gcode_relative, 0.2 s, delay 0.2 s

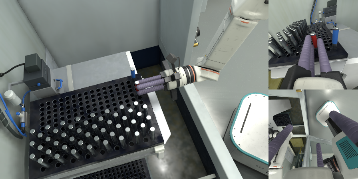R 430 63 291, 0 0 -100, 0 -100 0, 116. L 647 551 61, 71 71 0, 71 -71 1, 22. Camera 413 882 660, 34 -44 -83, -86 -50 -9

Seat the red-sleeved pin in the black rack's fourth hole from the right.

T2 G91 G1 X-0.2 Y-0.3 Z0.0 A0.0 B0.0 C0.0 S36.2
